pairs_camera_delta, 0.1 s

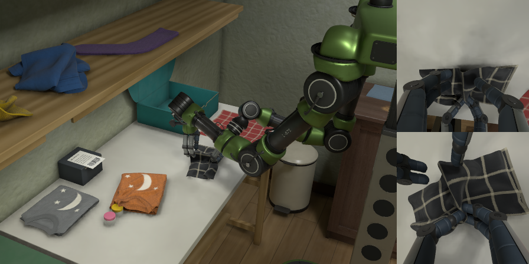R 62 107 1875, -42 73 54, 49 -32 81, 0, tips 0 -5 141, 12 6 144, -12 7 144. L -19 69 1872, 7 88 47, 33 -46 82, 41, tips 0 30 146, 12 -29 147, -12 -29 147. Base. Camera 1040, 3 -87 -49

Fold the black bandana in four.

R: position x=+0 y=+0 z=+0 rotation rx=+0.1 ry=+0.0 rz=+0.0 thumb thumb_x=+0 thumb_y=+12 thumb_z=-7 index index_x=+0 index_y=-11 index_z=-5 middle middle_x=+0 middle_y=-12 middle_z=-5 | L: position x=+2 y=+15 z=+8 rotation rx=-1.1 ry=+1.0 rz=-5.8 grip=-7 thumb thumb_x=+0 thumb_y=-3 thumb_z=+0 index index_x=+0 index_y=+3 index_z=+0 middle middle_x=+0 middle_y=+3 middle_z=+0 | base forward=+0 left=+0 turn_left=+0.0
